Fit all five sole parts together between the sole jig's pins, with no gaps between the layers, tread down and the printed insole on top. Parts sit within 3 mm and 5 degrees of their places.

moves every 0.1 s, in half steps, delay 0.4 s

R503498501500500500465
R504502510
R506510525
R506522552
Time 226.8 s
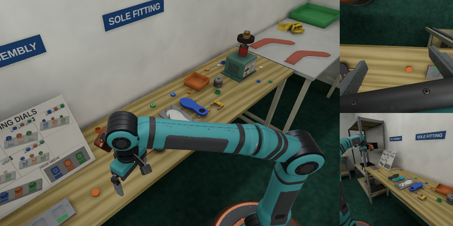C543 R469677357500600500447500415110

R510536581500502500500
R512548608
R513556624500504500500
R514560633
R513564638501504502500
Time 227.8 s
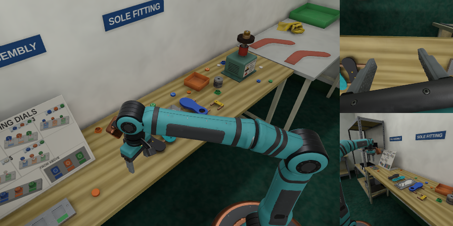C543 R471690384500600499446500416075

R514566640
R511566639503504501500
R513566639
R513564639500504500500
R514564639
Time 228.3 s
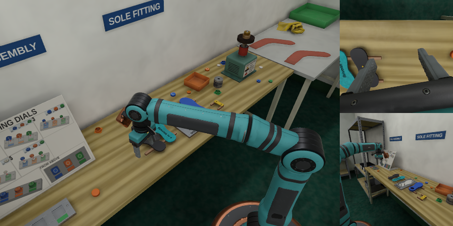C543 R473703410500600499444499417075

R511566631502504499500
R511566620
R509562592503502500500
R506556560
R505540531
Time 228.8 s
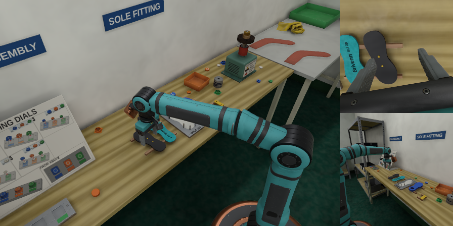C543 R475715437500600499442499419075

R503526510
R502510503
hold
hold
hold
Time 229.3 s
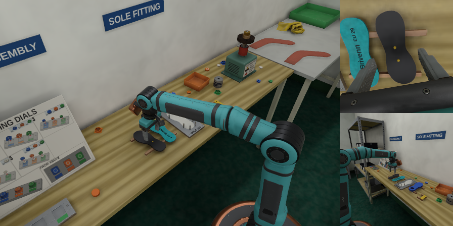C543 R476727451500600500441500419075

hold
R500496497
hold
hold
R503496498
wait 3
R500500500
R500516503
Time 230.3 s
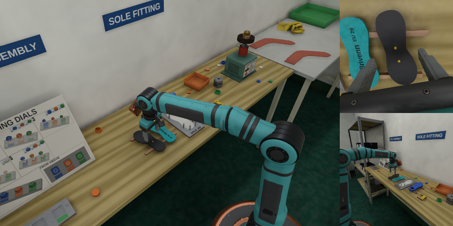C543 R476727451500600500441500419075

R499534506
R499558506
R501572504
R501568502
R501552502
R502532499
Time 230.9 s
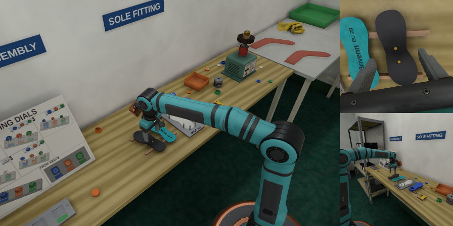C543 R476729452500600500441500419075

hold
hold
hold
hold
R502498499500500500460
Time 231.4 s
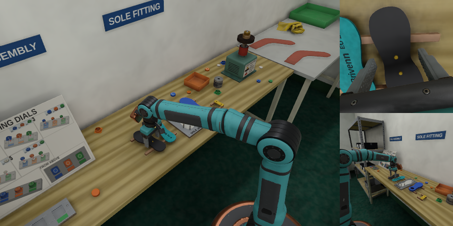C543 R476741453500600500441500419075

R502498499500500500460
R502498499500500500460
R502498499500500500490
R502494499500500500490
R500478500500500500490
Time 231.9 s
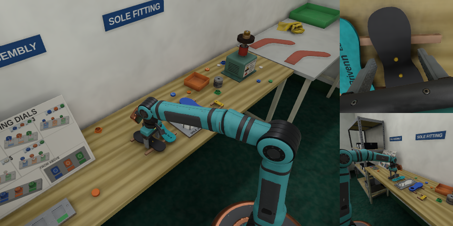C543 R476742452500600500441500419064

R503458500
R509426509500502500500
R520402517
R542398541500506500500
R566414563500510500500
R589446586500514500500
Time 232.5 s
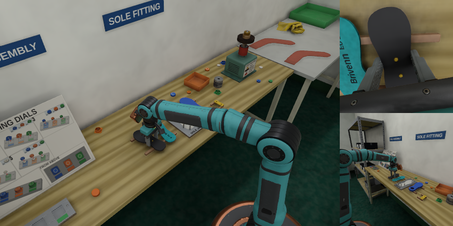C543 R476740452500600500441500419050

R604472602500516500500
R610492609500516500500
R615500613502516499500
R616502611502516499500
R614504610501516499500
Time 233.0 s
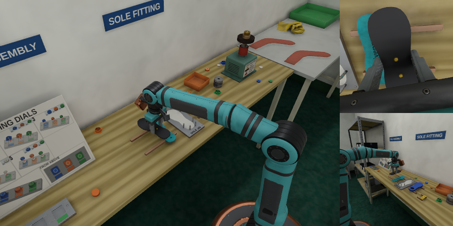C543 R484724460500600500437500422050

R602508599501514499500
R587516582501512499500
R562528557501508499500
R536536534
R518530516
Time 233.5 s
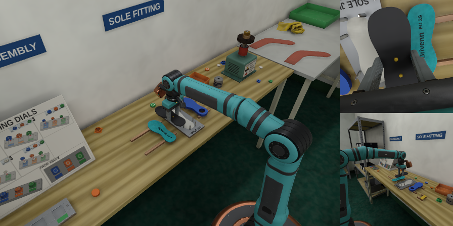C543 R504723481499600499430499429050

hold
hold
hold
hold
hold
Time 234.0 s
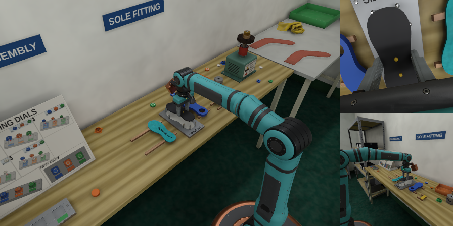C543 R516728493500600499426500433050

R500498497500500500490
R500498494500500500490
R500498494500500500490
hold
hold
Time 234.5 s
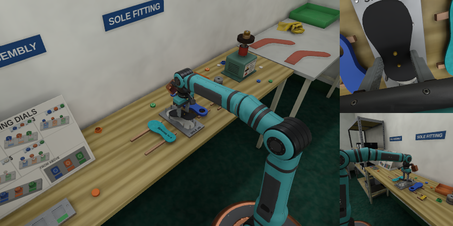C543 R516729493500600500426500433049

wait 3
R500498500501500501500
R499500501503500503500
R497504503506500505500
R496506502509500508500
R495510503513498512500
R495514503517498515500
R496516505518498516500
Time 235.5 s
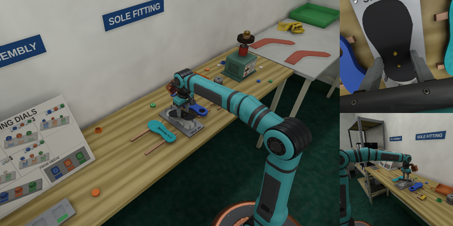C543 R516730493500600500426500433049

R496518505519498518500
R497520503519498518500
R499522502521500519500
R501520498519500518500
R502518497519500517500
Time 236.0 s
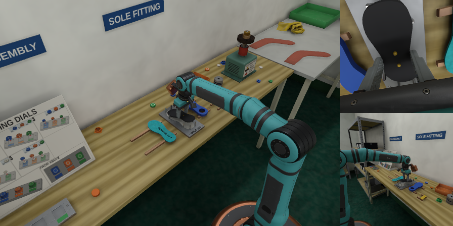C543 R515732494492599508426500432049

R502518497517500515500
R502516497515500513500
R502512497512500511500
R501510498
R501504498505500503500
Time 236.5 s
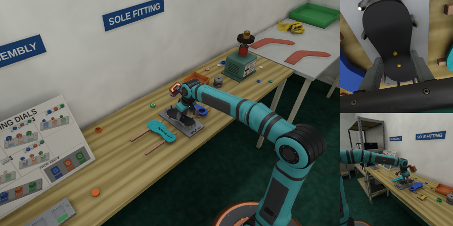C543 R515736495481596520427499432049

R499502497503500502512
hold
hold
R501498498
hold
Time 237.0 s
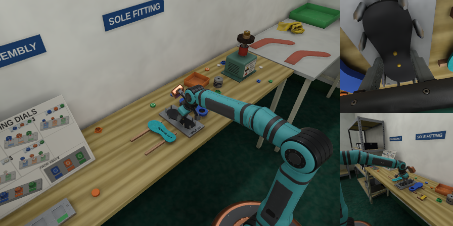C543 R515739495475593527427500432049

hold
hold
hold
R503496499
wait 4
R502488497496500495500
R503478495491500492500
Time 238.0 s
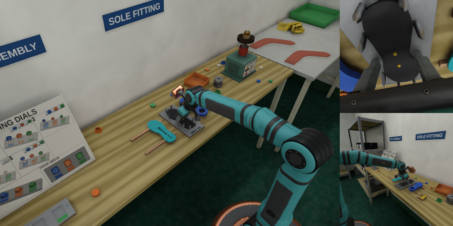C543 R515740495474593528427500432061

R504460493482500484500
R507446493475500476500
R512432493470500470500
R523426499465500466500
R545430513467500471500
R571442533473500476485
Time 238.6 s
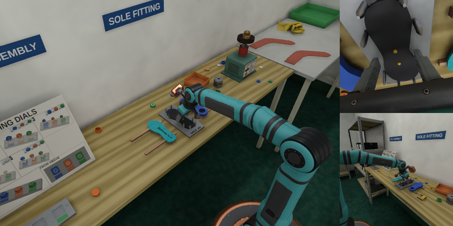C543 R515737495477594524427500432061

R598462554482500485500
R618478569489498491500
R628490579
R634496582
R633500583500498497500
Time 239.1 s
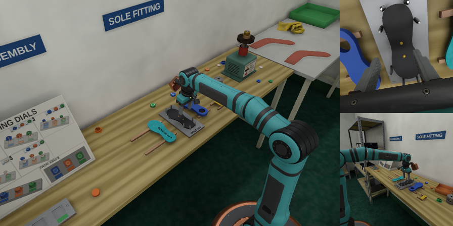C543 R520725496496600505427500432048

R634502585
R634502586
R633504583501498499500
R620510574
R603518563
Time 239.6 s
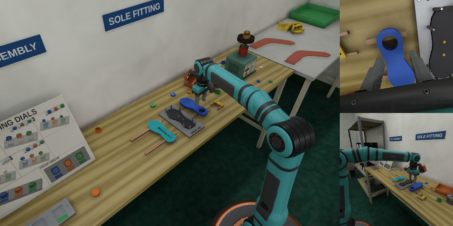C543 R543723510499600499427499431046

R571528544
R543534525
R520528511
hold
hold
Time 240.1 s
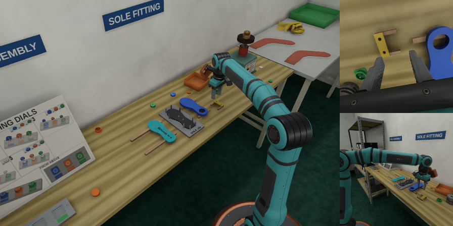C543 R567724526500600499428499430046

hold
hold
R500514497
R500530497
R500552497
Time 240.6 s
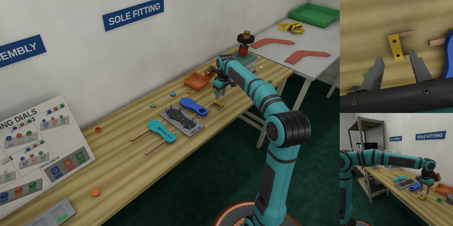C543 R573729529500600500428500430046

R501562499
R501556499
R501544499
R500524497
hold
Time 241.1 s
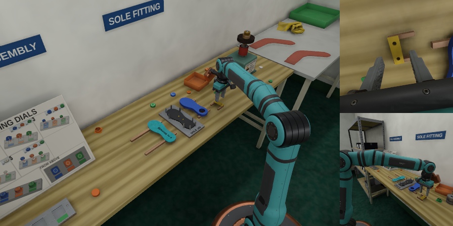C543 R573734529500600500428500430046

hold
hold
hold
R501498499500500500460
R501498499500500500460
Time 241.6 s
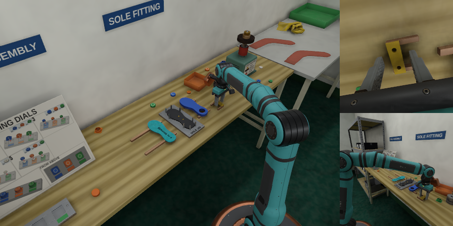C543 R573742529500600500428500430046

R501498499500500500461
hold
R500496497
hold
R500488497
R500470497
R496442496
R487412490
R466398478
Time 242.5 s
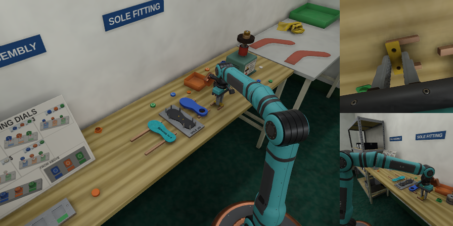C543 R573742529500600500428500430020

R437404461
R409428445
R386458431500502500500
R373480424
R367494418
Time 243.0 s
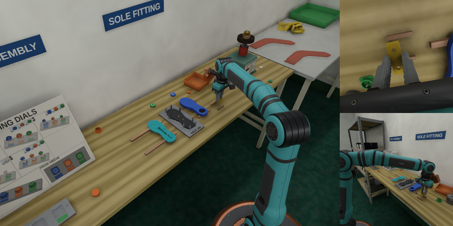C543 R571731529500600500428500430020

R364500419
R364502419500502503500
R364502419
R365502418
R373506424499502501500
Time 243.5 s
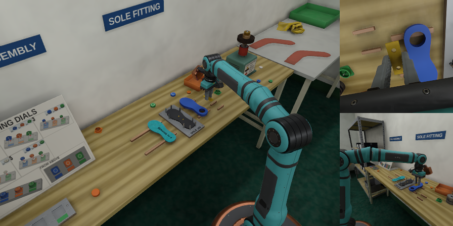C543 R551723517501600500428501431020

R388516433
R416528449
R447538466
R474536481
R490524490
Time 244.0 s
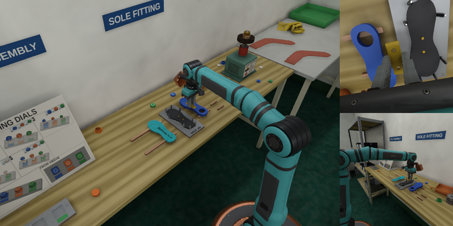C543 R525724502500600500427500432020

hold
hold
hold
hold
R501510499
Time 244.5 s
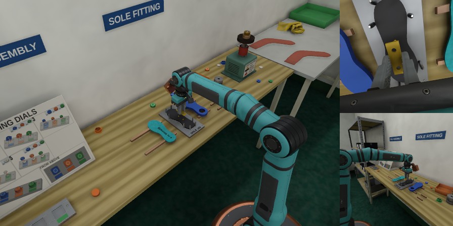C543 R514730496500600499427500432020

R501522499
R501536499
R500542497
R500538497
R501532496
R501520496
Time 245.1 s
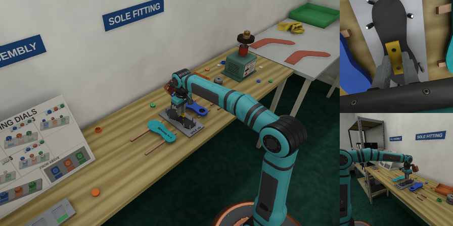C543 R514732496500600499427500432020

R503514497
R501506499
R501502499500502500512
hold
hold
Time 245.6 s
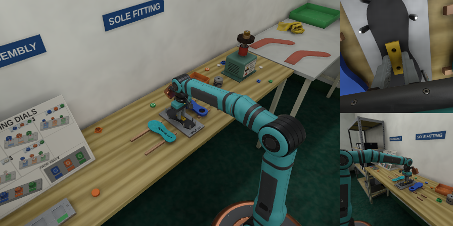C543 R514739496500600499427500432020

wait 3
R500482497
R501464499
R509434505501498501500
R519414515
R540412537
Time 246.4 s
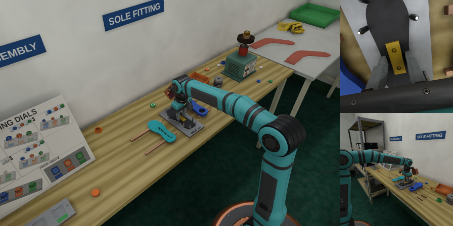C543 R514740496500600499426500433032

R562424557501496499540
R584450577501496499540
R594474587501494499535
R593492585
R582502576500496500500
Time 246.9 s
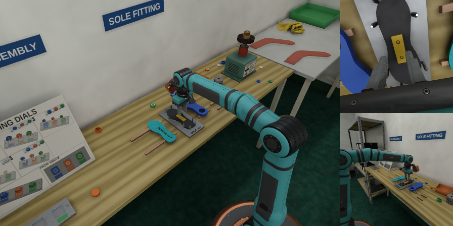C543 R516729498499600500427499432032

R560512553
R539520532
R520518514
hold
hold
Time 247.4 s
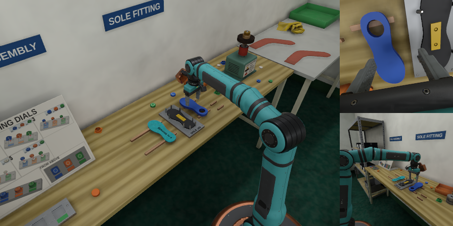C543 R532724513500600500429500430076

hold
hold
R500516497
R500536497
R500560497
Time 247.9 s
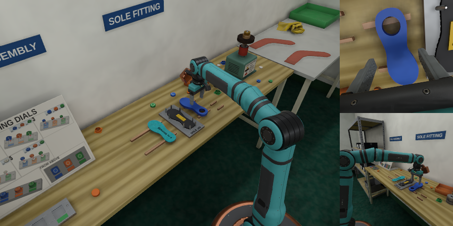C543 R537727518500600500429500430076

R501574499
R501568499
R501552499
R500530497
hold
hold
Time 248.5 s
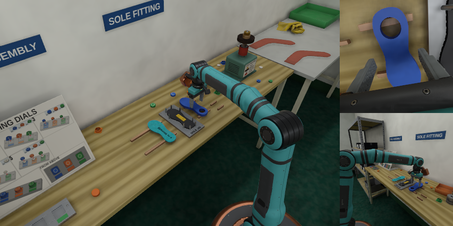C543 R537734518500600500429500430076

hold
hold
R500498497500498500460
R500498497500498500460
R500498497500500500460
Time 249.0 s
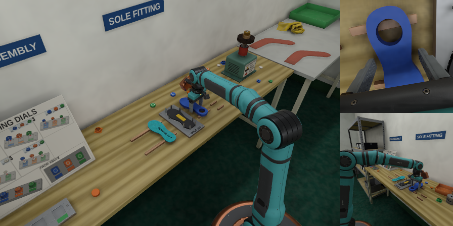C543 R537741518500600500429500430076

R503498497500500500490
R503494497500500500490
R503480497500500500490
R499460496
R493428490
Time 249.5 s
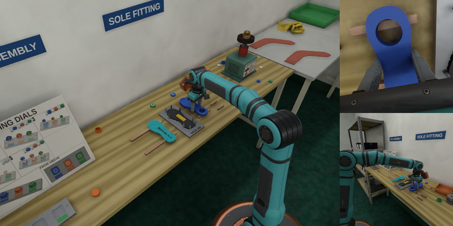C543 R537741518500600500429500429051

R483404477
R465402456500504500500
R445418431500506500500
R425448408500508500500
R414474394500508500500
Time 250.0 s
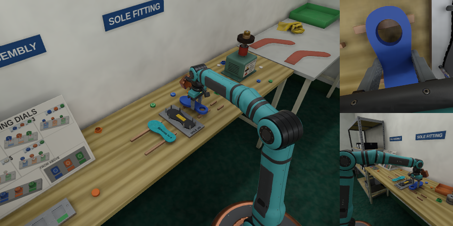C543 R536736517500600500429500429051

R416496397
R428514410500506500500
R449528437
R470532459
R486528479
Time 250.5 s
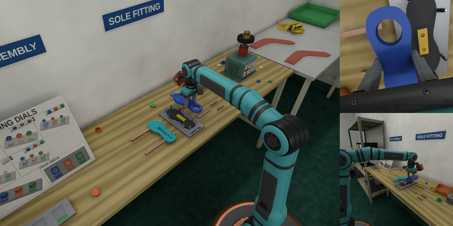C543 R525723503500600500427500432051

hold
hold
hold
hold
hold
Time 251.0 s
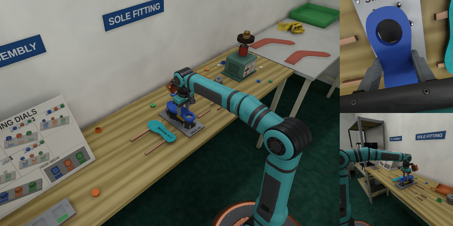C543 R516728493501600500425500434051

R501510496
R501524496
R501540496
R501546499
R501544499
R501536499
R501524499
